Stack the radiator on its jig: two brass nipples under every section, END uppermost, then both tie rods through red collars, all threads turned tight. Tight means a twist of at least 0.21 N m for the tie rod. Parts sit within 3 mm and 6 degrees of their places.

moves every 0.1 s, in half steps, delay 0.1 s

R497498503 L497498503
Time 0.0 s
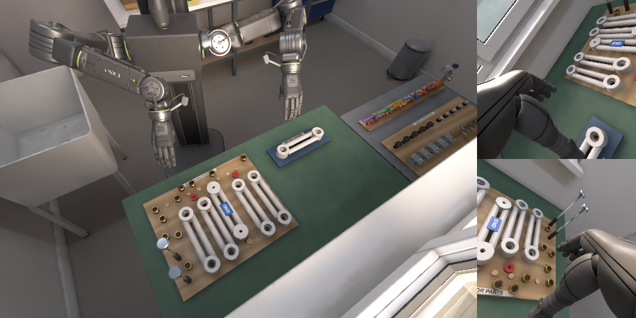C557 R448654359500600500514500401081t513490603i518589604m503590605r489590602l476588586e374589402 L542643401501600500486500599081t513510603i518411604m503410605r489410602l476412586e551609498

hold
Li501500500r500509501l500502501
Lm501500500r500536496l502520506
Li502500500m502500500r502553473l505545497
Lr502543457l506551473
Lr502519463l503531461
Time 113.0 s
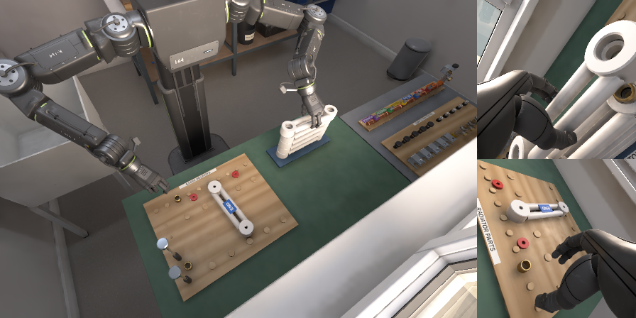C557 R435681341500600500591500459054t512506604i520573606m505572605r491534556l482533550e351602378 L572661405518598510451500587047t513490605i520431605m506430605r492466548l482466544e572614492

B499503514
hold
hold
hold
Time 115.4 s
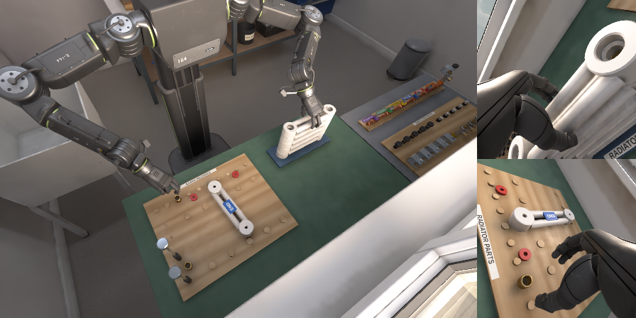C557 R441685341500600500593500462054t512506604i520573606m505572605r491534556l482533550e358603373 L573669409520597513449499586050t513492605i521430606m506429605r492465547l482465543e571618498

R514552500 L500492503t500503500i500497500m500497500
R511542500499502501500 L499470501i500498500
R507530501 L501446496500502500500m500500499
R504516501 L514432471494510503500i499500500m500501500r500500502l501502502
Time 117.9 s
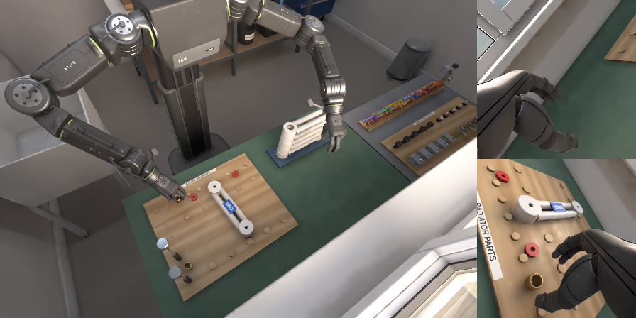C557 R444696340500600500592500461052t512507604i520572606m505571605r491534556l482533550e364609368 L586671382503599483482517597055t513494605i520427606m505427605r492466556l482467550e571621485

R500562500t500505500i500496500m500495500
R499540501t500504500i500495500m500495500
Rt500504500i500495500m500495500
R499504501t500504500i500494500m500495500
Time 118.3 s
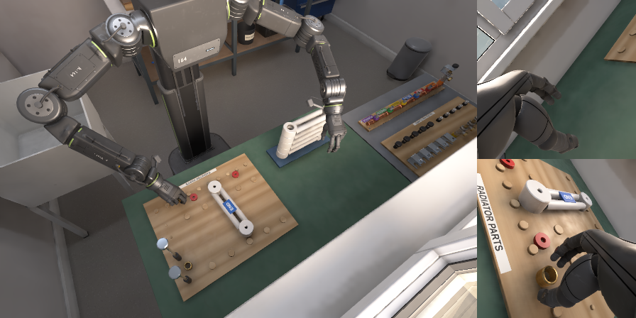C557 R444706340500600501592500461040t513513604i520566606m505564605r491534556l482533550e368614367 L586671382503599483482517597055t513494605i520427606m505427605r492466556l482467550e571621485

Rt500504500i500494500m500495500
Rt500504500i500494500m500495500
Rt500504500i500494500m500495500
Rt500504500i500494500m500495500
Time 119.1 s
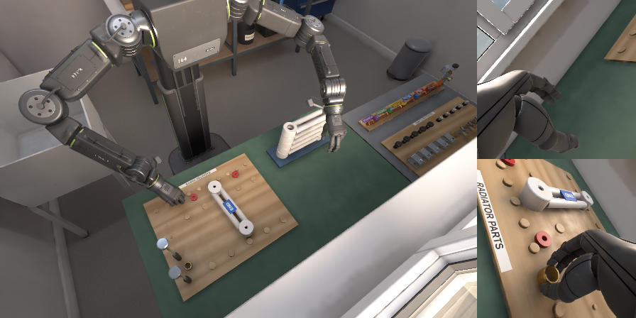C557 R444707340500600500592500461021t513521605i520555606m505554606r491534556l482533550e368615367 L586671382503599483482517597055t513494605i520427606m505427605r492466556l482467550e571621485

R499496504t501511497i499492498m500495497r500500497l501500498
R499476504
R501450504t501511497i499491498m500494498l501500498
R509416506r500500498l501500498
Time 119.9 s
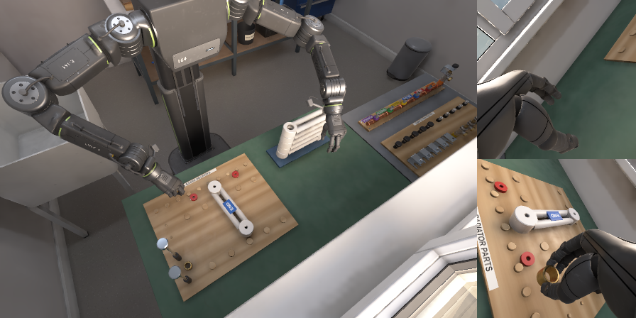C557 R447687341500600500593500463019t512521605i521553606m506552605r492534551l482533546e363608369 L586671382503599483482517597055t513494605i520427606m505427605r492466556l482467550e571621485

R540376519500492500500t502517495i498490497r500500498l500501498
R531394516500492500500r500501498
R524420512
R514452508501496499500r500501499l500501499
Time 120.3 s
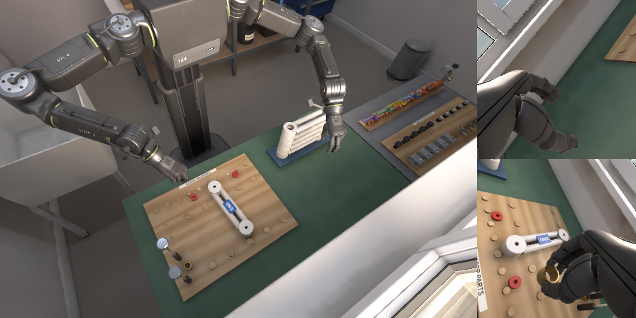C557 R453667344500600500594500467018t512522604i521554606m505552605r492534549l482534544e362603370 L586671382503599483482517597055t513494605i520427606m505427605r492466556l482467550e571621485

hold
hold
Rr500501499
hold
hold
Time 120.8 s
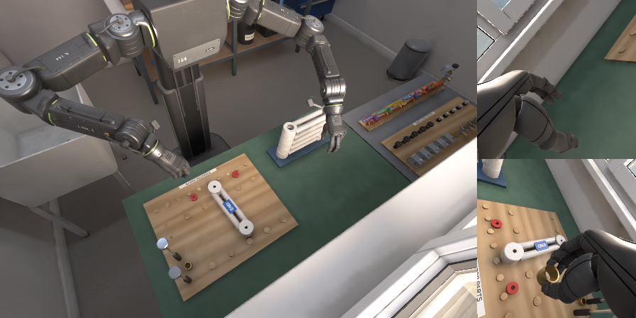C557 R455663344501600500595500468018t512522604i521554606m505552605r492535547l482535543e362602369 L586671382503599483482517597055t513494605i520427606m505427605r492466556l482467550e571621485

R500498503 B500499497
B501496489
L499498501 B503493476
B505489463
B506485452
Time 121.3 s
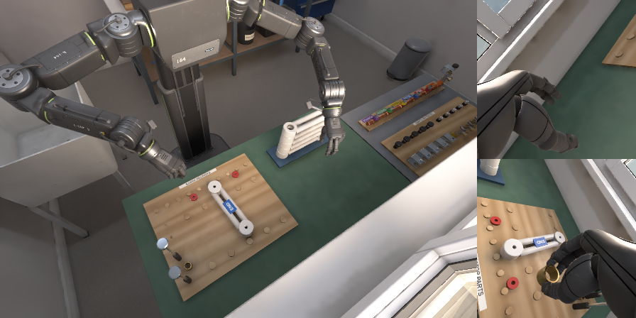C557 R450663344500600500594500465018t512522604i521554606m505552605r492536547l482535543e358602371 L582671376502599483485517597055t513494605i520427606m505427605r492466556l482467550e570621480

Rt503511497i498491497m500496498r500501499l500501500 B506481442
R494500500 B507479434
B508477428
Rm501497499 B508476424
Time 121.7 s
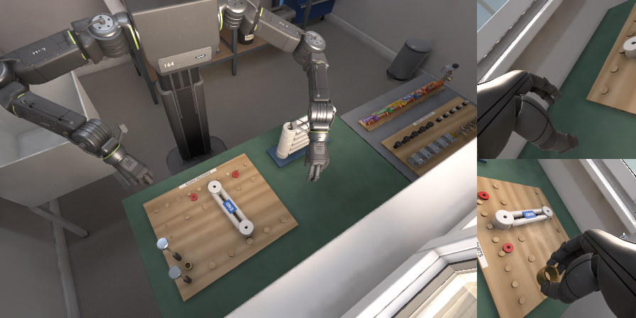C557 R424663337500600500587500450019t513521604i520553606m505552605r492536547l482535543e337602380 L560671348499599483502517599055t513494605i520427606m505427605r492466556l482467550e565621453

B508475423
B508475423
B508476426
B507478431
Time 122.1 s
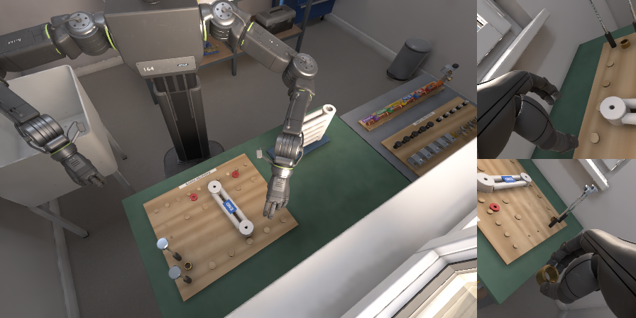C557 R387663337501600500573500432019t514521604i520553606m506552605r492536547l482536543e312602398 L522671316496599484524517596055t513494605i520427606m505427605r492466556l482467550e551621417

Rt500512497 B506480438
B505483446
B505487457
B504491469
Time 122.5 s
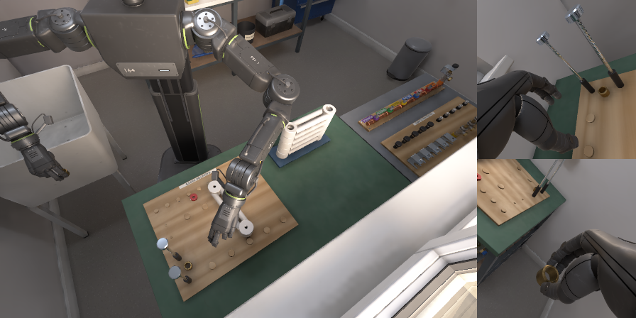C557 R356663343501600500559499419019t513521604i520553606m506552605r492536547l482536543e295602418 L485671298493599485542517589055t513494605i520427606m505427605r492466556l482467550e533621391

B502494481
hold
hold
hold
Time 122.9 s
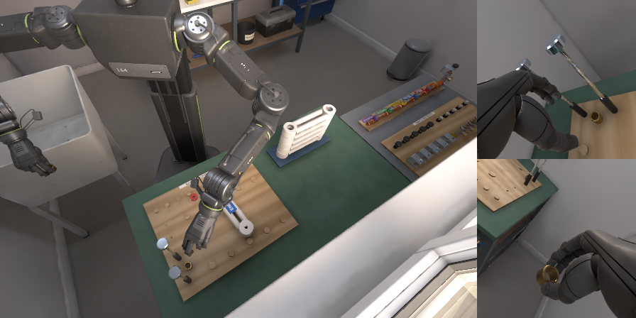C557 R347663347501600500553499415019t512521604i520553606m506552605r492536547l482536543e291602425 L472671293492599485547517586055t513494605i520427606m505427605r492466556l482467550e526621383

hold
hold
hold
hold
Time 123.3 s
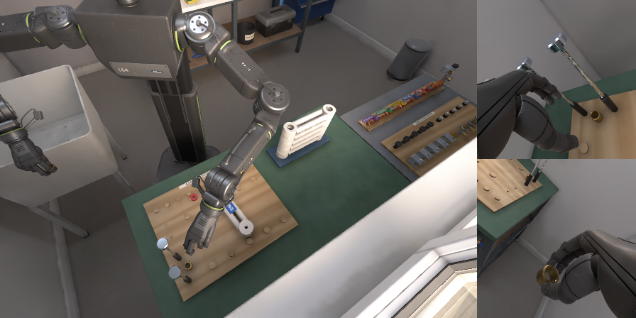C557 R347663347501600500554500416019t512521604i520553606m506552605r492536547l482536543e291602425 L473671293492599485547517587055t513494605i520427606m505427605r492466556l482467550e526621383

Rt502512497
hold
hold
hold
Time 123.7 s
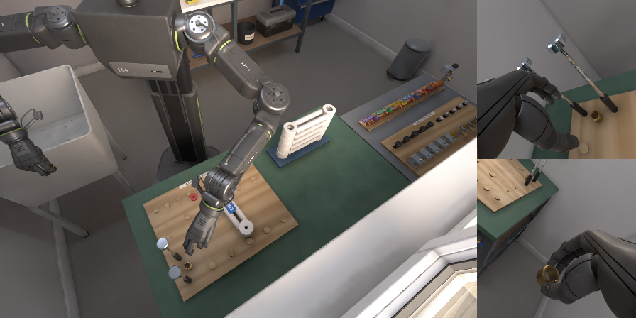C557 R347663347501600500554499416019t513521604i520553606m506552605r492536547l482536543e291602425 L473671293492599485547517586055t513494605i520427606m505427605r492466556l482467550e526621383

L493524496
L486554489500502500500
L476590479
L468608472497504500500
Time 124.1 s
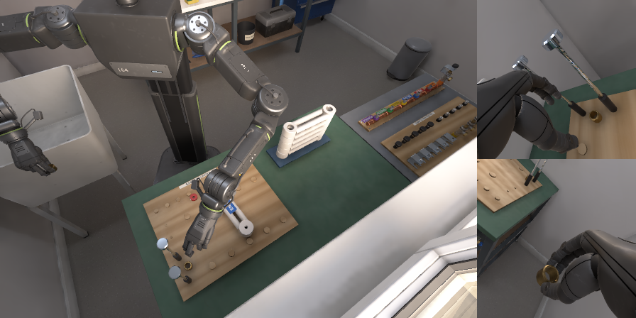C557 R347663347501600500554499416019t513521604i520553606m506552605r492536547l482536543e291602425 L472674292492599485548517586055t513494605i520427606m505427605r492466556l482467550e524623382

L465602467
L464582462
L467554460
L470534462
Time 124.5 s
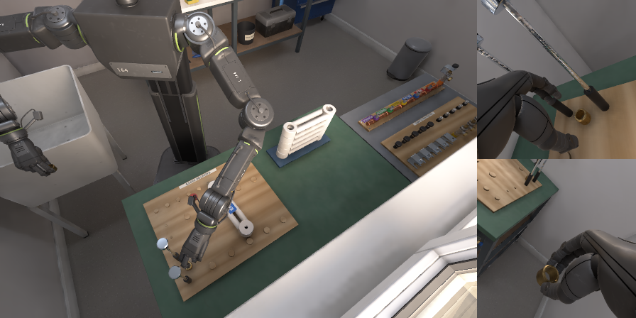C557 R347663347501600500554500416019t513521604i520553606m506552605r492536547l482536543e291602425 L466691287491598485549517585055t513494605i520427606m505427605r492466556l482467550e513631377

L478516474
hold
L497500497
L501498501500500500500
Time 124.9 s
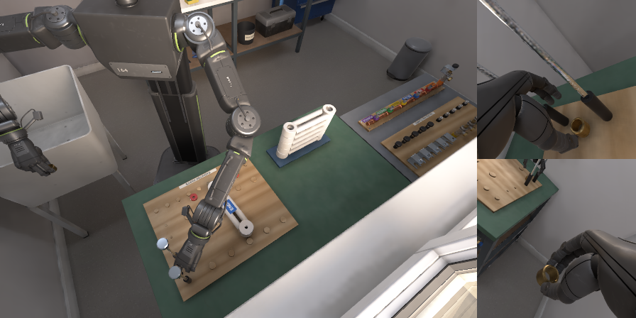C557 R347663347501600500554499416019t513521604i520553606m506552605r492536547l482536543e291602425 L462696281491598485549517585055t513494605i520427606m505427605r492466556l482467550e505633373

hold
hold
hold
L499522501503500497500t500495500i500504500m500505500
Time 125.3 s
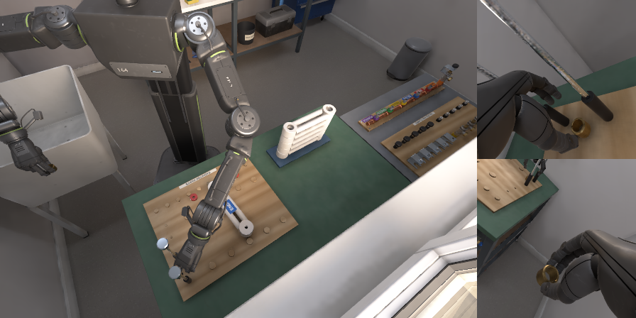C557 R347663347501600500554499416019t513521604i520553606m506552605r492536547l482536543e291602425 L462696281491598485549517585055t513494605i520427606m505427605r492466556l482467550e505633373

L499544501506500497500
L497558503506500497500i500504500m500505500
L500554503503500497500t500496500i500505500m500505500
L500536503t500496500i500505500m500505500
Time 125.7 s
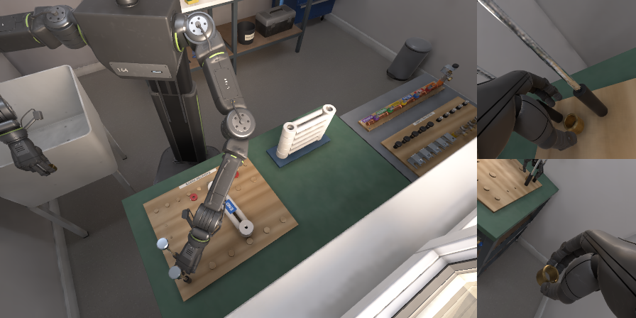C557 R347663347501600500554500416019t513521604i520553606m506552605r492536547l482536543e291602425 L461702281492599488550515586046t513490605i520431606m505432605r492466556l482467550e500635372

Lt500496500i500505500m500505500
Lt500496500i500506500m500505500
Lt499496500i500506500m500505500
Lt499496500i500506500m500505500
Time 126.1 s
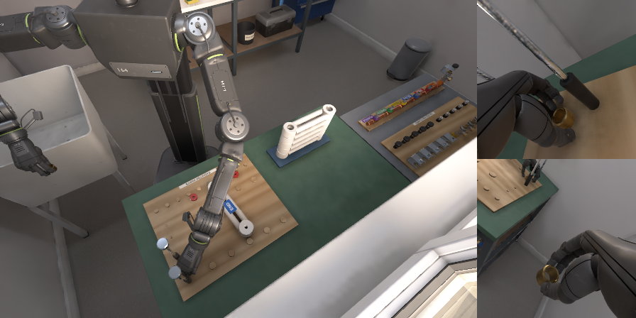C557 R347663347501600500554499416019t513521604i520553606m506552605r492536547l482536543e291602425 L461707281493599488550514586035t513486605i520437606m505438605r492466556l482467550e497637371

Lt500495500i500506500m500505500
Lt500495500i500506500m500505500
R507498501t503513497i499492498m499497499 Lt500495500i500506500m500505500
R528496497500498500500 Lt500497500i499507500m500505500
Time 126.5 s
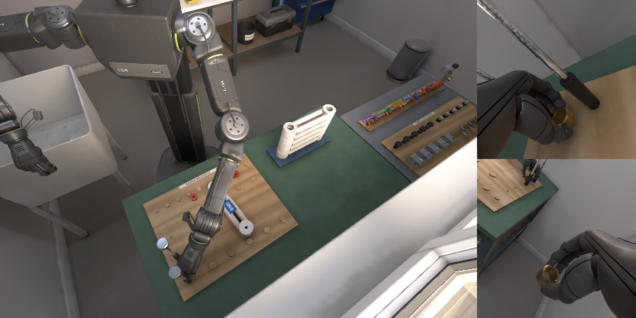C557 R347663347501600500554499416019t513521604i520553606m506552605r492536547l482536543e291602425 L461707281493599488550514586023t513480605i520445606m505444605r492466556l482467550e497637371

R558492492500496500500 Lt500495499i499503499m500501499
R595490486500492500500 Lt501489497i499504498m500503498r500500498l500500498
R621488481500490500500 L503496503t502483495i499506497m500505497l501500498
R637486479500488500500 L503474506t502486496i499506498r500500497
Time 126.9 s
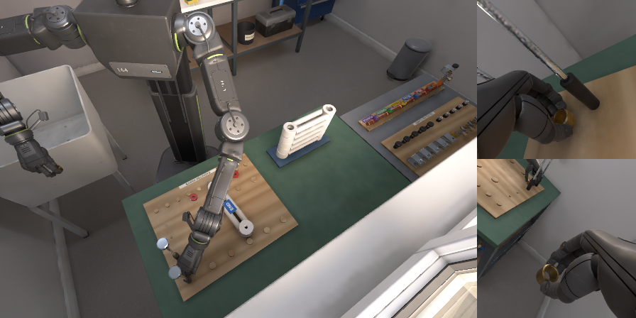C557 R355662345501600500555500417019t514522604i521554606m505552605r492536547l482536543e292604419 L461706281493599488550514586020t512479605i520447606m505446605r492466555l482467550e496637371

R641484478499488501500 L509450514t501488497l501500498e548472505
R642484479499488501500t501511497i498490497 L528434541r500500498
R644484478497488500500e578522381 L548432571501500501500t501487497i499507498m500507498r500500498l500500498
R645484479499488499500e588518385 L565430591501498501500t501486496m500507497r500500498l500500498
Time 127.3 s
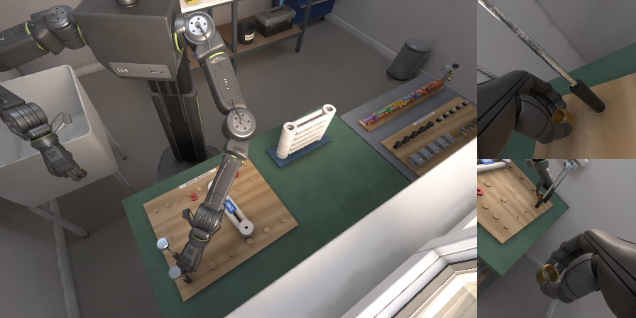C557 R378660341500600500561500421019t514522604i521554606m505552605r492536547l482536543e300610400 L463700283494599488550514586018t513478604i520448605m505445605r492466552l483467547e504634373

R644484478499488499500t501514497i498489497m500496499e598514392 L575428595501496501500r500500498
R642484479499490499500t502515496i497489496m500495498e603512402 L578422586501492501500m500508497r500500498l500500498
R641484478499490499500t502516495 L579416576501488501500
R641484478500488500500i498489496 L580410569501486501500r500499498l500499499
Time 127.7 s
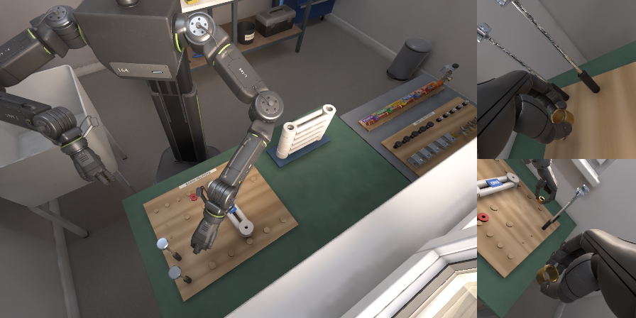C557 R403658337500600500566500425018t513522604i521554606m505552605r492536547l482536543e316612381 L475688297494599487547514587018t513477604i521448605m505445605r492467550l482467545e525627385

R640484476500488500500 L580406564501484501500
R641484478499488499500t502516496 L582404562503484500500
R638486478499488499500e629496450 L582404562503482500500
R638486478499488499500e631490459 L580402561501482499500r499499499l500499499
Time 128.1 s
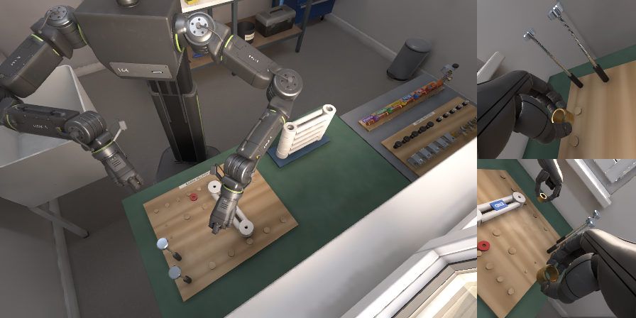C557 R427656332499600501571501430018t513522604i521554606m505552605r492536547l482536543e337613368 L489673307494599487539514591018t513477604i521448605m505445605r492466548l482466544e538617398

R635486478499490499500 L577406561500482500500
R616486481499490499500 L567418551500486500500
R592488486 L552436542501490501500
R554492491 L530460526
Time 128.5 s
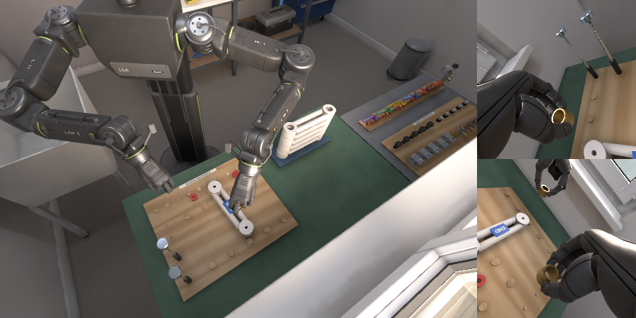C557 R450654328499600501576501435018t513522605i521554606m505552605r492536547l482536543e359611362 L503658317496599486529514594018t513477604i521448605m505445605r491465548l482465543e545605411

R523496494499498499500
Rt501514496m501497499 L501492504501498499500
R497498500t501511497i498491497m501498499
R497498503499500499500
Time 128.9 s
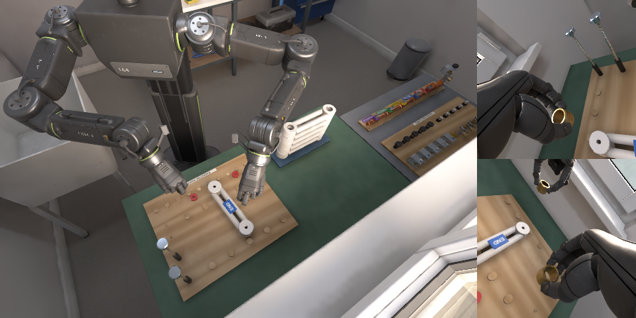C557 R457653327499600501577501436018t513522604i521554606m505552605r492536547l482536543e366611361 L507653320496599487527514595018t513477604i521448605m505445605r491465548l482465543e547602415

Rt502512497
hold
hold
hold
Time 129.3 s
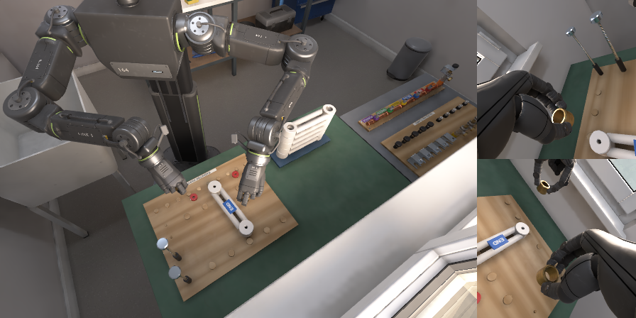C557 R457653327500600500577500436019t513522604i521553606m506552605r492536547l482536543e366611361 L507653320496599487527513595018t513477604i521448605m505445605r491465548l482465543e547602415

L497498503
R494498503 L496498501
R494498503
hold
L497496503
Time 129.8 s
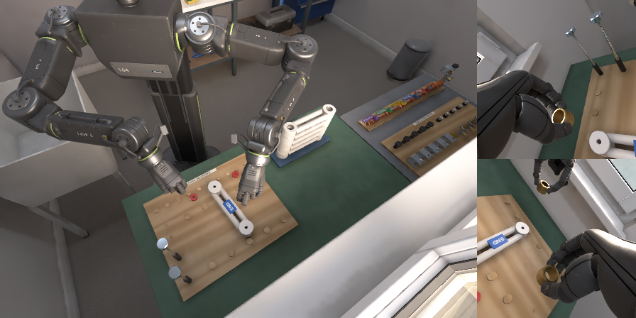C557 R457653327500600500577500436019t513522604i521553606m506552605r492536547l482536543e366611361 L507653320496599487527513595018t513477604i521448605m505445605r491465548l482465543e547602415

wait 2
B500501503
B499504511
R499498501 B497507524
B495511537
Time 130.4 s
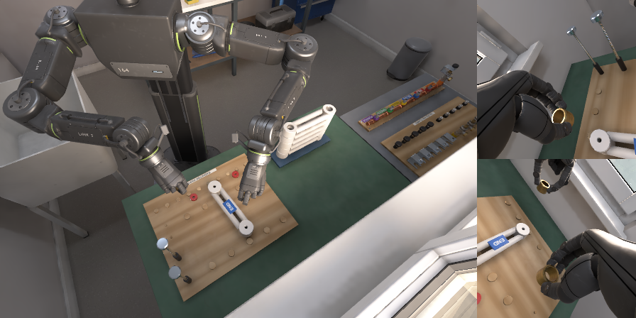C557 R459653327500600500578500437019t513522604i521553606m506552605r492536547l482536543e367611361 L508653321497599487526513596018t513477604i521448605m505445605r491465548l482465543e548602417

B493515548
B492518558
B491520566
Rt503512497 B490521572
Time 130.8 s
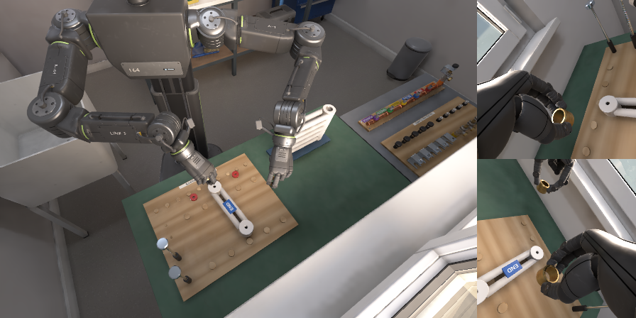C557 R482653336500600500586500448019t513522604i521553606m506552605r492536547l482536543e386611357 L532653337498599487512513598018t513477604i521448605m505445605r491465548l482465543e557602437

B490522576
B490523578
Lt500487496r500499499 B489523577
B489522574
